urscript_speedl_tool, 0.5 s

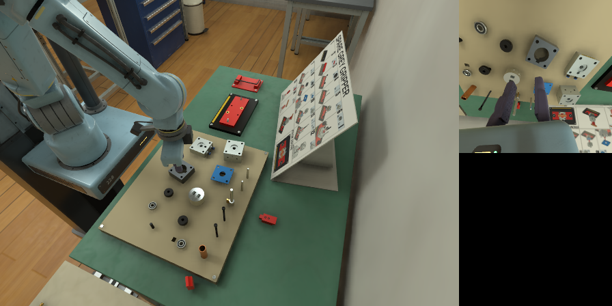R -138 502 408, 1 100 0, -5 0 100, 32. Base. Camera 602, -1 77 64, 100 2 0

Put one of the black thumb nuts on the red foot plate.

speedl(in_tool([0.089, -0.068, 0.086, -0.01, 0.01, -0.63]), a=5)
rq_move(141)
set_base([0.000, 0.000, 0.000])
